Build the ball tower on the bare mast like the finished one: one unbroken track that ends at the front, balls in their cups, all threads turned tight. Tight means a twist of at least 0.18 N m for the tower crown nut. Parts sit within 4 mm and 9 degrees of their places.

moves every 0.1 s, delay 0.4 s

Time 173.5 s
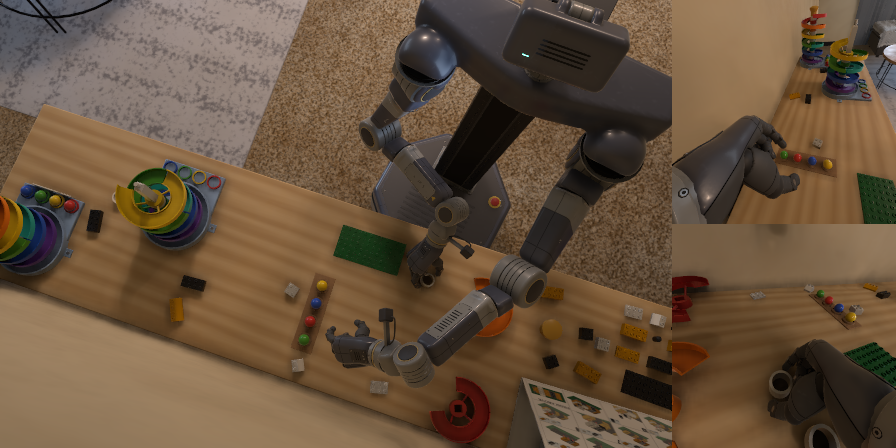C578 R562878292526588461414503448032t515514624i515580626m506543574r490540566l479539560e527844390 L503818256490589545597497526027t515483625i515424626m506457574r490460566l478461560e596789281

Rt500504500i500495500
Rt500503500i500495500
Rt500503500i500495500
Rt500504500i500494500
Rt500501500i500498500
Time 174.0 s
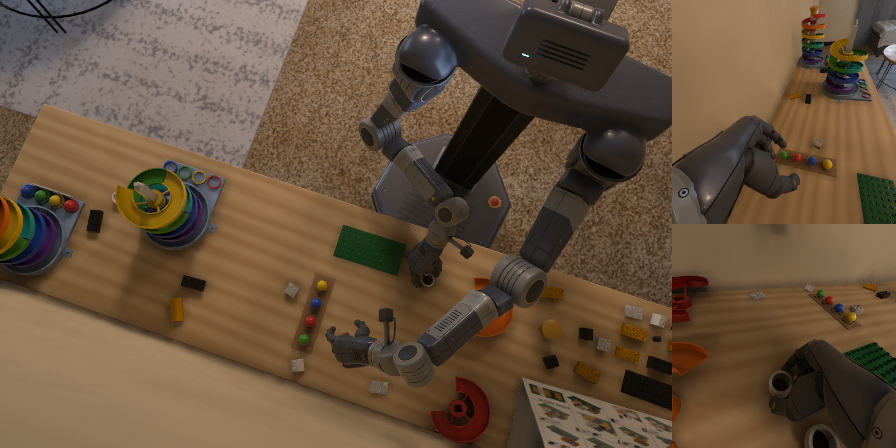C578 R562878292526588461414503449024t515520624i515575626m506543574r490540566l479539560e527844390 L503818256490589545597497526027t515483625i515424626m506457574r490460566l478461560e596789281

Rt500505499i500494499m500500499r500500499l500501499
Rt501509498i501491497m500500497r500500497l501500497
R500499501t501511498i502489497
R498493498m500500497r500500497l501501497
R496485494t500512498i501489498m500500497r500500497l501501497
R491476492t501512498m500500497r500500497
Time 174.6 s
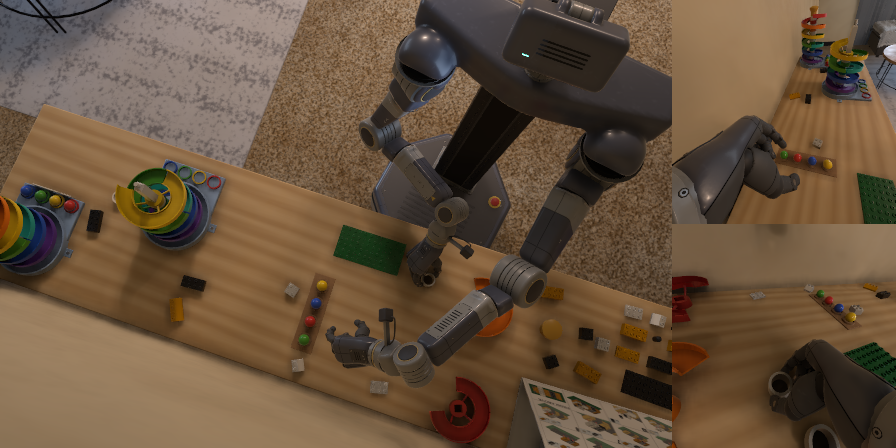C578 R562878292526588461414503449020t515522624i515570626m506543574r490540566l478539559e527844390 L503818256490589545597497526027t515483625i515424626m506457574r490460566l478461560e596789281

R483469493500502500500m500500497r500500497l500500498
R472468499500504500500e489496495
R463470506500506500500i501488497m500500497r500501497l500500498e492498506
R457474512499508500500e497500514
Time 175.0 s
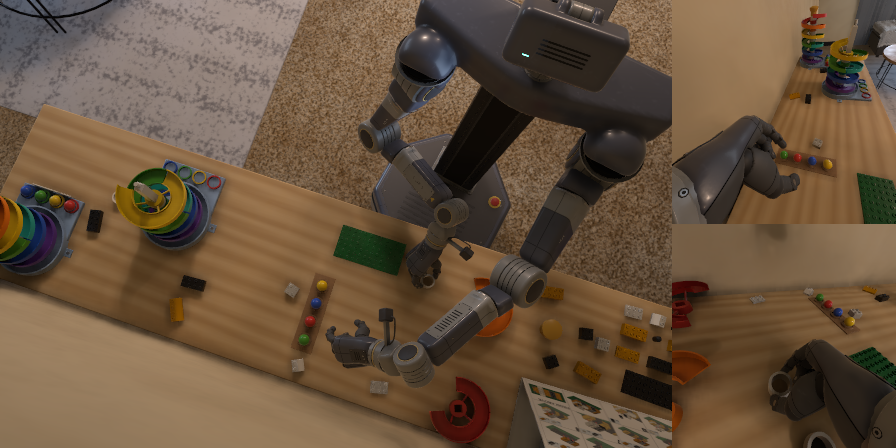C578 R560873290526588461414503448019t515523624i516569625m507543570r490540562l479540555e527844388 L503818257490589545597497526027t515483625i515424626m506457574r490460566l478461560e596789281

R457477515500508500500m500500497r500501498l500501498e499501517
R456479516500508501500e500500516
R456480517500508501500m500501498r499501498e498500514
R457480517500508500500e495499510
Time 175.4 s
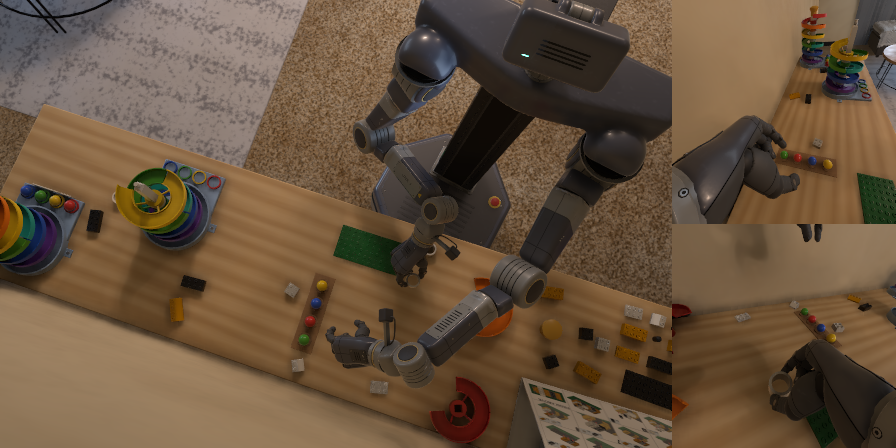C578 R546860290523588459411503455019t515523624i515570625m507544567r490540559l479540553e523843386 L503818256490589545597497526027t515483625i515424626m506457574r490460566l478461560e596789281

R456480517500508500500m500501499r500501499l500501499e492497507
R456480517500509500500e490496505
R456480517500509501500e487495503
R456480516500508501500e484494502
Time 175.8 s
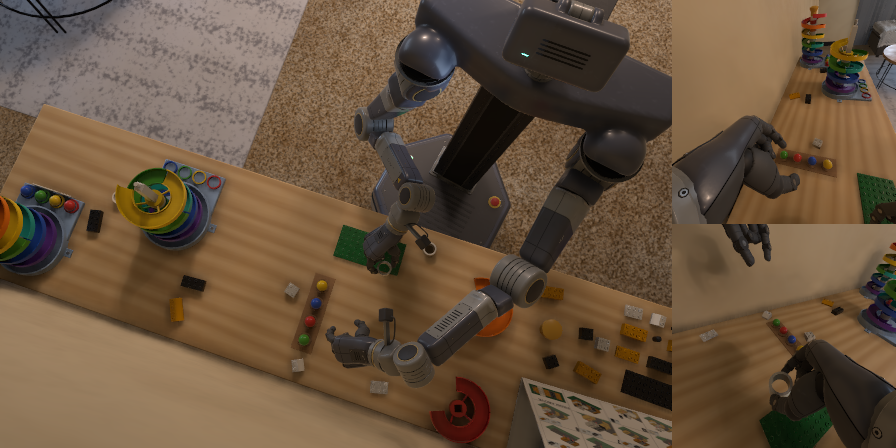C578 R526850297518588456406502466019t515523624i514569625m507544564r490541557l478541552e523843394 L503818257490589545597497526027t515483625i515424626m506457574r490460566l478461560e596789281

R456480516500508500500e481492501
R457479517500508500500e479491501
R457479517500509501500e478490501
R457480516500509501500t499512497r499501500e477488501
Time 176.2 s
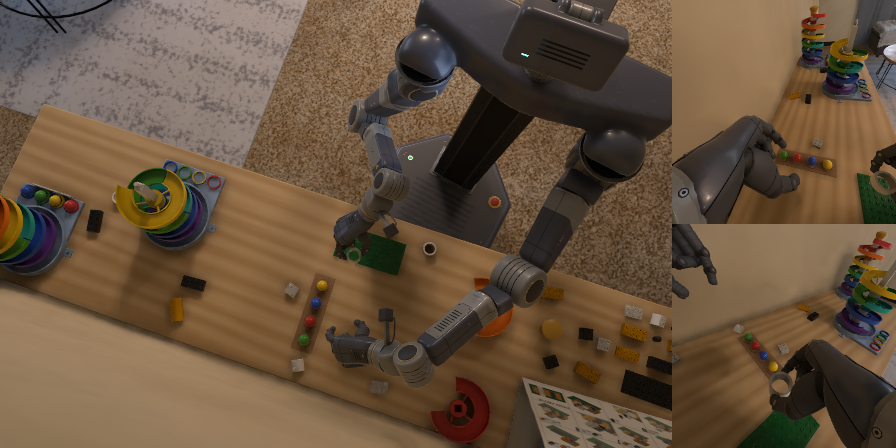C578 R509843303513588455403502477019t515523624i514569625m507545563r490542556l478542551e519842397 L503818257490589545597497526027t515483625i515424626m506457574r490460566l478461560e596789281

R457480516500508500500e477487501
R456479517500508500500e478486501
R456479517500508500500e478485501
R457480516500508501500e478484502
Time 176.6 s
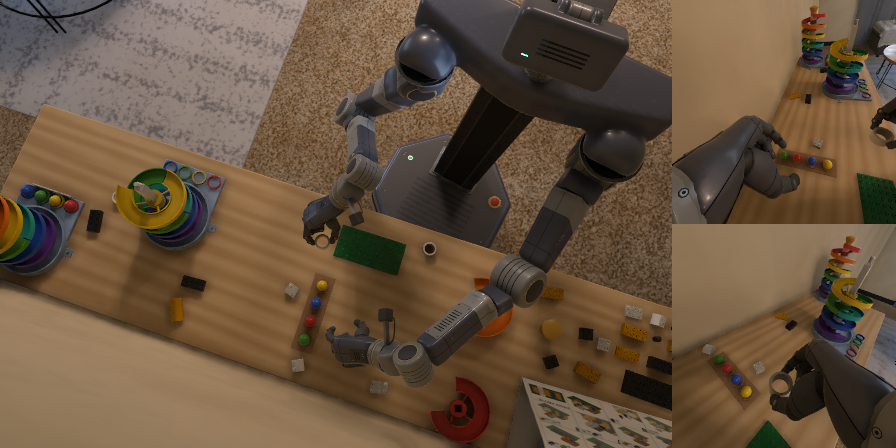C578 R486833311506588453400502491019t515523624i514569625m507545563r490542556l478542551e510838398 L503818257491589545597497526027t515483625i515424626m506457574r490460566l478461560e596789281

R457480516500509501500e479483502
R457479516500509500500t502512498e480482501
R457479516500508500500e480481500
R457479516500508501500e481481501
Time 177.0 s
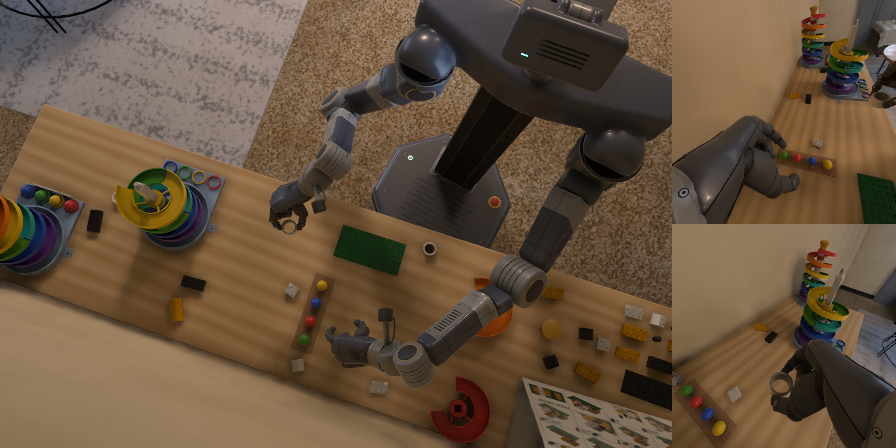C578 R466824318501588453400503504019t514523624i514569625m507545563r490543556l478542551e501832399 L503818257491589545597497526027t515483625i515424626m506457574r490460566l478461560e596789281

R457479516500509501500e482480500
R457479516500509501500e482479499
R458479516500508501500e483479499
R458479517500508500500e484478498
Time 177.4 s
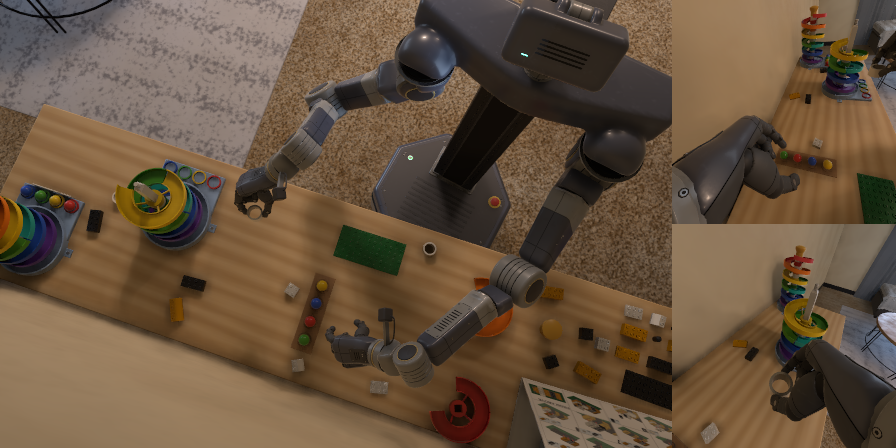C578 R446815325495588453401503516019t514523624i514569625m507545563r490543556l478542551e491824400 L503818257491589545597497526027t515483625i515424626m506457574r490460566l478461560e596789281

R457479516500508500500e484476497
R457479516500509501500e485475497
R458479516500509501500e486474496
R459479515500508501500e487473494
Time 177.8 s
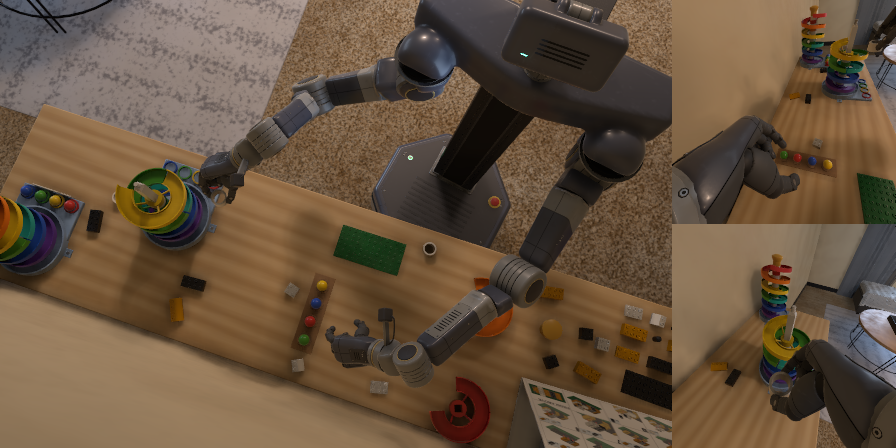C578 R425806333489588455404503529019t514523624i514569625m507545563r490543556l478542551e484815400 L503818257491589545597497526027t515483625i515424626m506457574r490460566l478461560e596789281

R462481513500507501500e488474493
R471485511500506501500
R481489508500505501500
R490494504
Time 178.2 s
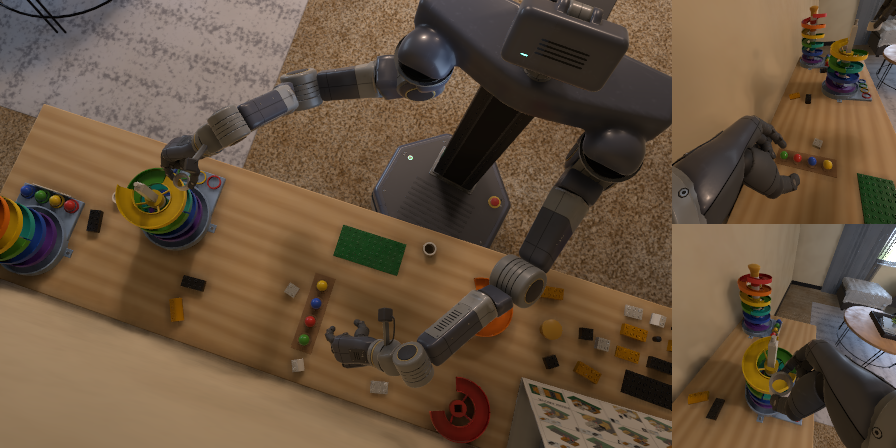C578 R405797340483588456409503541019t514523624i514569625m507545563r490543556l478542551e477804399 L503818257491589545597497526027t515483625i515424626m506457574r490460566l478461560e596789281

R497497501
hold
R501498500
hold
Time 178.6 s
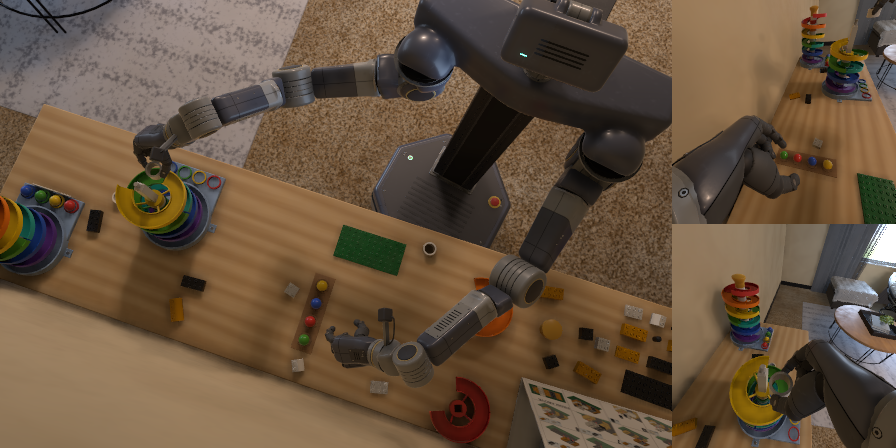C578 R393791344480588458412503548019t515523624i514569625m507545563r490543556l478542551e473794397 L503818257491589545597497526027t515483625i515424626m506457574r490460566l478461560e596790281

R502499500
R502499500
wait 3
R502498500
R503498500
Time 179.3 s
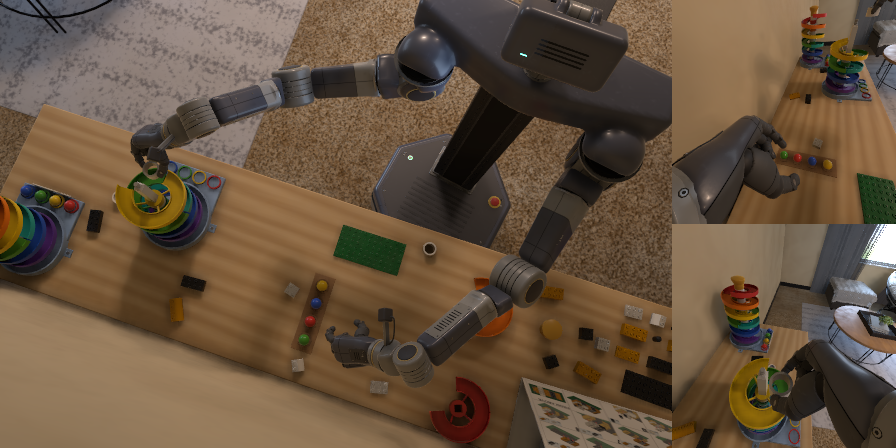C578 R392791344479588458412502548019t515523624i514569625m507545563r490543556l478542551e472794396 L503818257491589545597497526027t515483625i515424626m506457574r490460566l478461560e596790281

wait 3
R489501493
R478502487
R479501487499500500500
R485501490
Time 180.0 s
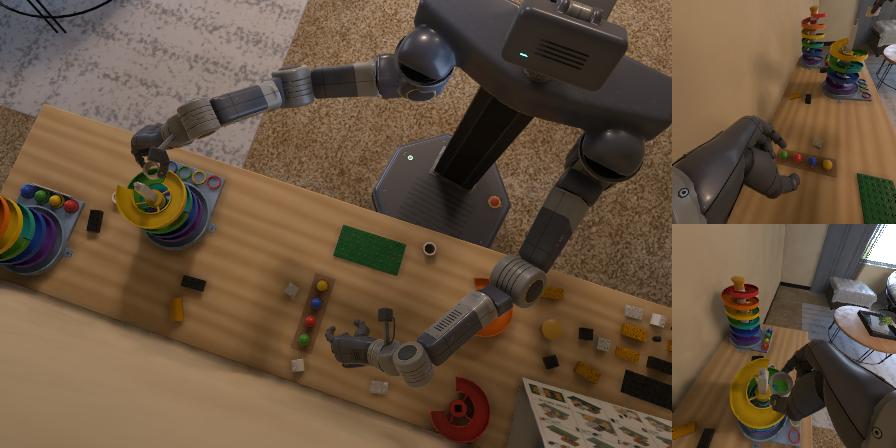C578 R393791344479588458412502548019t515523624i514569625m507545563r490543556l478542551e472794396 L503818257491589545597497526027t515483625i515424626m506457574r490460566l478461560e596790281

R491500494
R495499496
R498504499
R500509500
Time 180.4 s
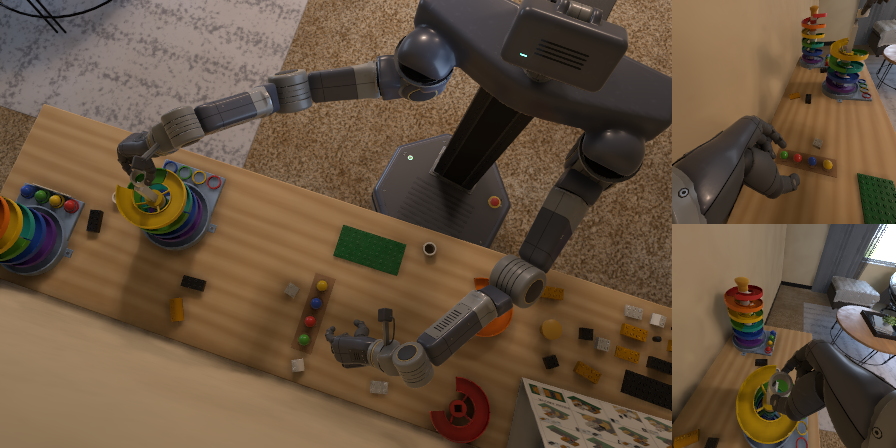C578 R384792339480588457412503548019t515523624i514569625m507545563r490543556l478542551e471789391 L503818256491589545597497526027t515483625i515424626m506457574r490460566l478461560e596789281

R501513500
R502514500
R502515501
R502517501
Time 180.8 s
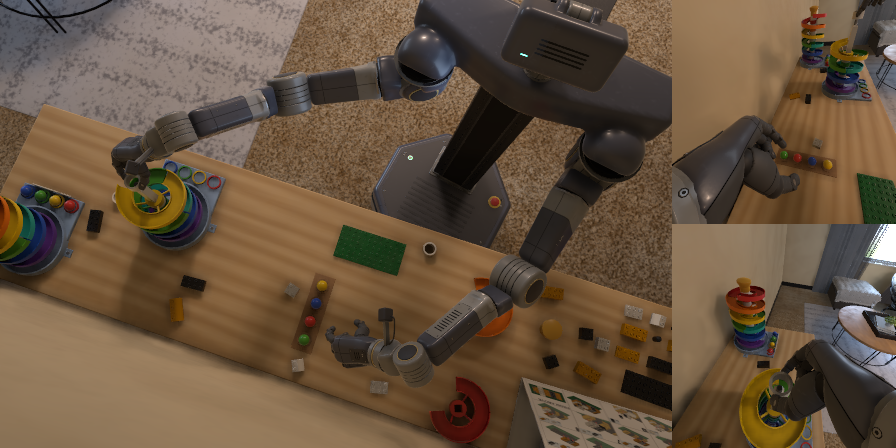C578 R382793337479588457412503548019t515523624i514569625m507545563r490543556l478542551e471787388 L503818257491589545597497526027t515483625i515424626m506457574r490460566l478461560e596790281

R502527501e504514503
R501537501e506518505
R501539500e507519503
R502534500
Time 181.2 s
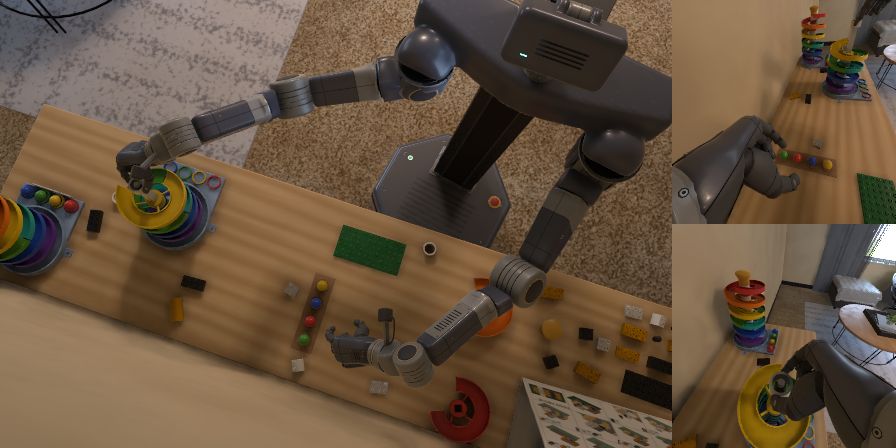C578 R382801337479588457412503548019t515523624i514569625m507545563r490543556l478542551e472792389 L503818257491589545597497526027t515483625i515424626m506457574r490460566l478461560e596790281

R502526500
R502519501
R502510501
hold
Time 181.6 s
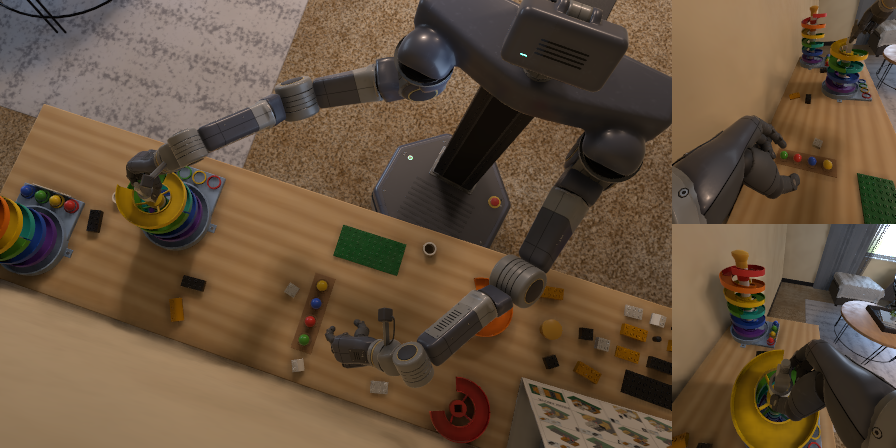C578 R381817337479588457412503548019t515523624i514569625m507545563r490543556l478542551e475799391 L503818257491589545597497526027t515483625i515424626m506457574r490460566l478461560e596789281

hold
R502498500t500509498i502491498
Rt500503500i501497500
Rt500499500i500501500
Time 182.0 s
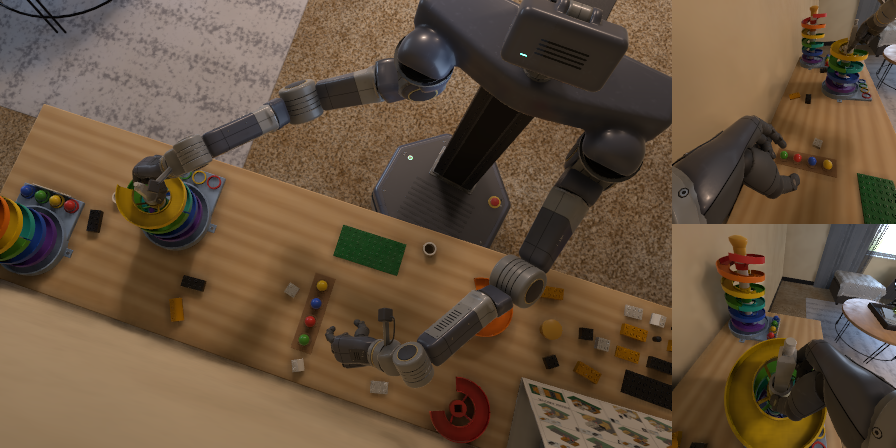C578 R382825337479588457412503548019t515523624i514569625m507545563r490543556l478542551e477804391 L503818257491589545597497526027t515483625i515424626m506457574r490460566l478461560e596789281

Rt500498500i499502500
Rt500497500i499503500
Rt500496500i500504500
Ri501504500m500499505r500499502l500498504
Rt501498500m500500506r500498506l500499503
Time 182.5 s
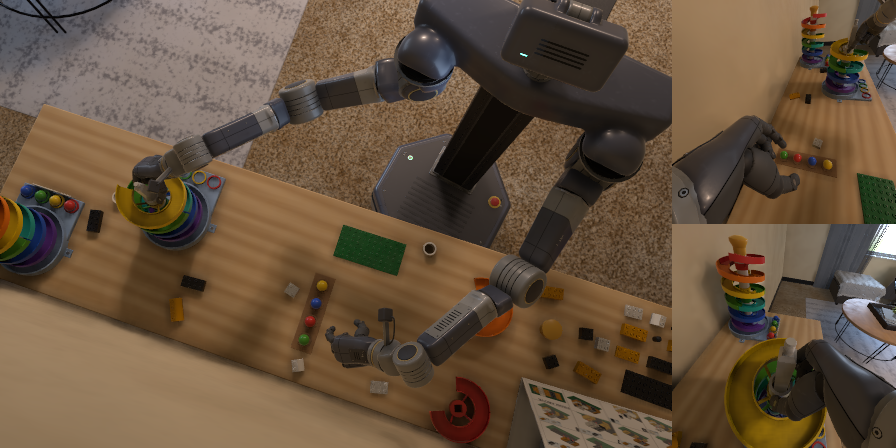C578 R382824337479588457412503548021t514521624i515571626m507545563r490543556l478542551e477804391 L503818257491589545597497526027t515483625i515424626m506457574r490460566l478461560e596789281

Rm500500506r500499504l501498506
Rm500500506l501500503
Rm500499505r500500502l500500503
Rl500500502
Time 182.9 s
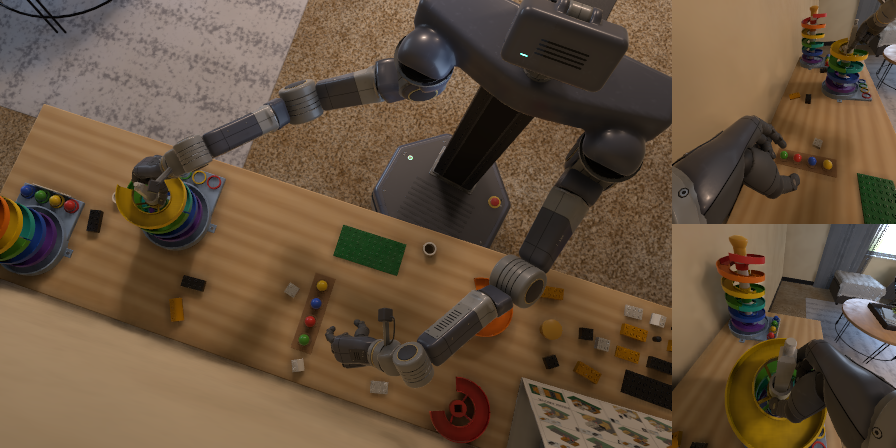C578 R382824337479588457412503548027t514518624i515575625m507544566r490542557l478541553e477804391 L503818257491589545597497526027t515483625i515424626m506457574r490460566l478461560e596789281

Rr500500502
Rr500500502
Rr500500502l501500501
R502497501m500500501r500500502
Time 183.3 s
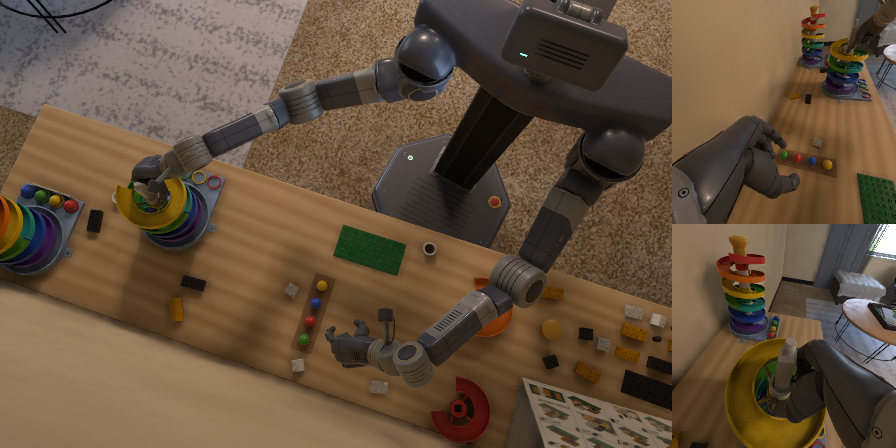C578 R382824337479588457412503548027t515517624i515576625m507543573r490541562l478540557e477804391 L503818257491589545597497526027t515483625i515424626m506457574r490460566l478461560e596789281

R503490503
R505480507r500499501l500499501
R512472514r500499501
R520469519500499500500
R533479514501496499500e505508519
R544493506502494499500e510516518
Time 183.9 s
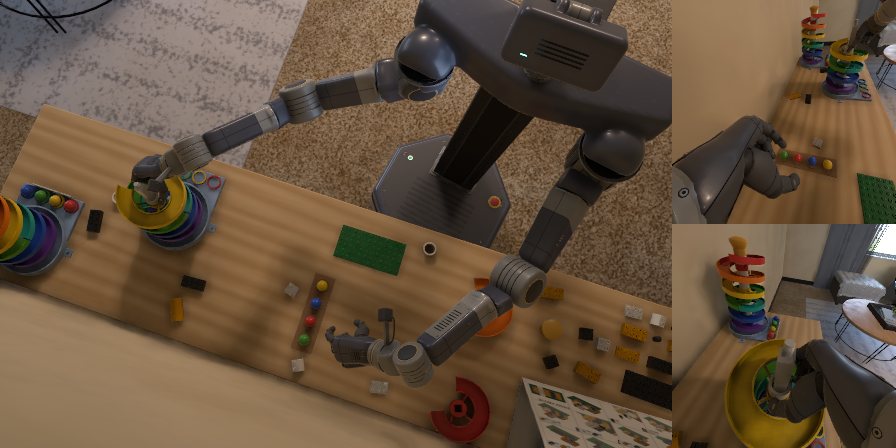C578 R382823338479588457412503548027t515517624i515576625m507543574r490541565l479540559e476804392 L503818257491589545597497526027t515483625i515424626m506457574r490460566l478461560e596789281

R549506497503492499500e514523513
R549513490503491499500e516524508
R549517486503491499500e517523505
R548518486503490499500e517522503
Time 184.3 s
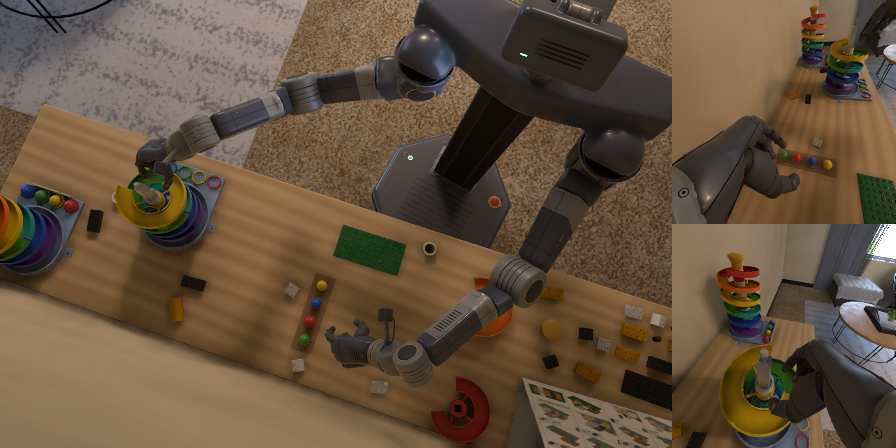C578 R390812344480588457411503546027t515517624i515576625m507543575r490540566l478539560e477805398 L503818257491589545597497526027t515483625i515424626m506457574r490460566l478461560e596789281

R548519487503490499500e518522502
R548518487503491499500e518520502
R548517486503491499500e518518501
R547517486503491499500e518518500
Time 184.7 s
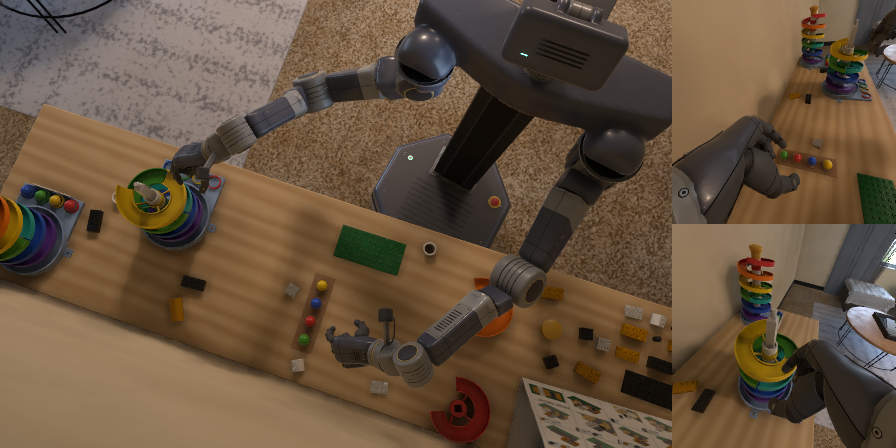C578 R411816340486590459406501535027t515517624i515576625m507543575r490540566l478539560e484816403 L503818256491589545597497526027t515483625i515424626m506457574r490460566l478461560e596789281

R547518486503491500500e519517499
R547518487503491500500e520516499
R547517487503490500500e520515499
R547517487503490500500e520514498
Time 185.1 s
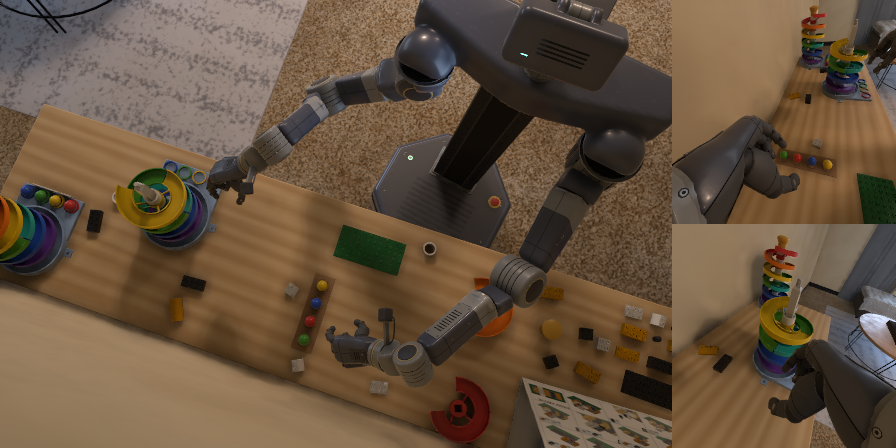C578 R432825335492592462402500522027t515517624i515576625m507543575r490540566l478539560e493825404 L503818257491589545597497526027t515483625i515424626m506457574r490460566l478461560e596789281

R547517487503491500500e521514497
R547517487502491500500e522513497
R547517487502491500500e523512497
R547517487503491500500e523511497
